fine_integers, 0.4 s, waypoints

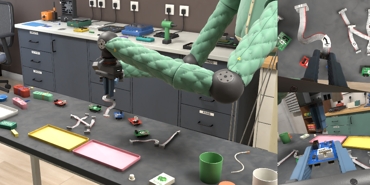R 791 12 959, 18 98 0, 98 -18 0, 39. L 811 178 966, 2 2 -100, 60 -80 0, 16. Camera 941 1725 1521, -15 -93 -34, -99 16 0
79079,1246,95863,-13382,-11230,-13388,3920,81122,17807,96628,-29670,-9929,-452,1591

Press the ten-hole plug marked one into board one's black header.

79102,1144,95840,-13376,-11215,-13396,2938,82680,8873,100880,-31292,-2035,-188,0
